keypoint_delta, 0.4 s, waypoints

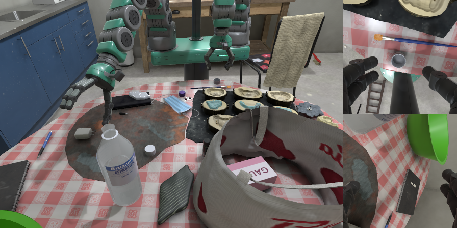R -248 341 482, -29 59 -76, -42 -79 -45, 119, tips 0 -68 146, 12 68 147, -12 68 147. L 196 421 926, 0 100 0, -100 0 -3, 63, tips 0 42 145, 12 -39 146, -12 -39 146. Camera 515, -3 59 81, 100 5 0

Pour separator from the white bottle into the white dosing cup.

R508531490537466451487484509t500499499i500500500m500500500 L497511509506501501493501503t500496500i500502500m500502500
